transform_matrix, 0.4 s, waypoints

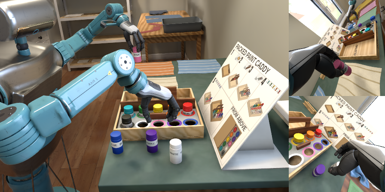R 621 -110 131, -3 11 -99, 95 32 1, 46, tips 15 16 124, 21 77 126, 4 78 126. L 456 382 212, 20 -8 -98, -79 58 -20, 29, tips 14 -24 124, 22 -68 126, 4 -68 125. Base. Camera 719 -767 518, -19 89 -42, 98 17 -7
right matrix: -0.317 0.948 -0.031 0.621 0.942 0.318 0.109 -0.110 0.113 0.006 -0.994 0.131; gripper: 0.046; thumb: 0.015 0.016 0.124; index: 0.021 0.077 0.126; middle: 0.004 0.078 0.126
left matrix: -0.587 -0.786 0.196 0.456 -0.808 0.584 -0.078 0.382 -0.053 -0.204 -0.977 0.212; gripper: 0.029; thumb: 0.014 -0.024 0.124; index: 0.022 -0.068 0.126; middle: 0.004 -0.068 0.125
base: 0.000 0.000 0.000

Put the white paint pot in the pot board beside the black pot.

right matrix: -0.305 0.952 -0.032 0.669 0.946 0.306 0.102 -0.143 0.107 0.001 -0.994 0.110; gripper: 0.047
left matrix: -0.587 -0.786 0.196 0.456 -0.808 0.584 -0.078 0.382 -0.053 -0.204 -0.978 0.212; gripper: 0.015; thumb: 0.016 -0.040 0.120; index: 0.021 -0.058 0.123; middle: 0.005 -0.061 0.123
